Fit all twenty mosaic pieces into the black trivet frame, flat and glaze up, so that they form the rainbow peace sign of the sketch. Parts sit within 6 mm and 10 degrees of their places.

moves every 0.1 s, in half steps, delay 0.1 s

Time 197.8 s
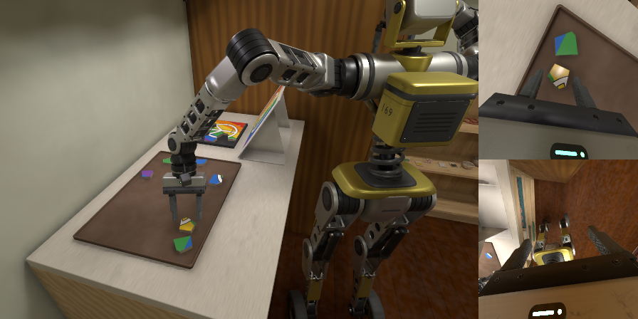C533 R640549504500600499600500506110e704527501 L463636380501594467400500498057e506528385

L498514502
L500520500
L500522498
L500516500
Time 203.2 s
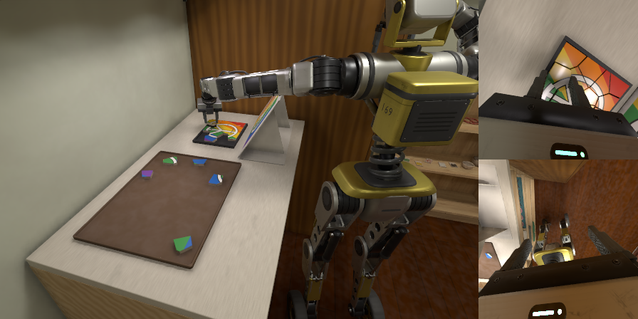C533 R640549505500600499600500506110e704527501 L466636544498595532600500506043e493567461

hold
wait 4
L500502500
L498506498
L498512498
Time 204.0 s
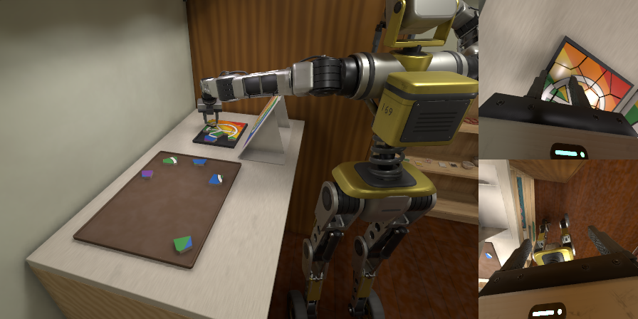C533 R640549504500600499600500506110e704527501 L466637544498595532600500506043e493567461

L500512500
L502508502500498500500
hold
L500502500
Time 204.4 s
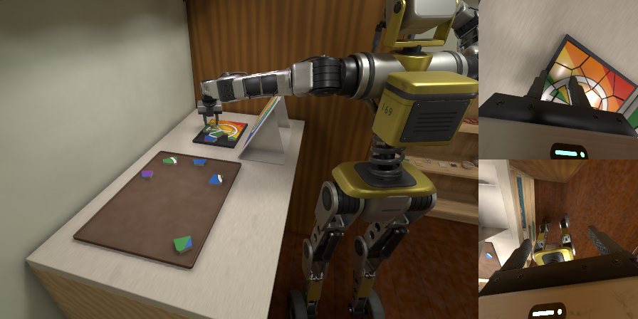C533 R640549504500600499600500506110e704527501 L466639544498595532600500507043e493568462

hold
hold
hold
L500500500500500500514
L500500500500500500507
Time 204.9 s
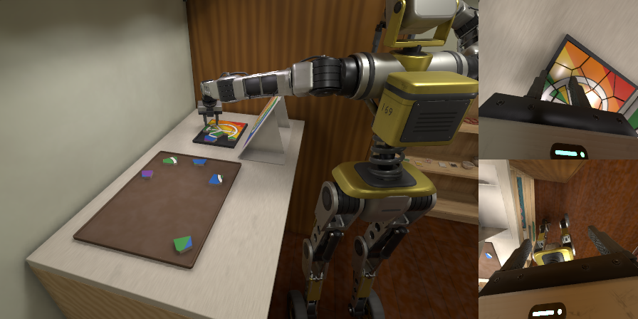C533 R640549504500600499600500506110e704527501 L466639544497595532600500507043e493568462

hold
hold
hold
hold
L498492498498498500500
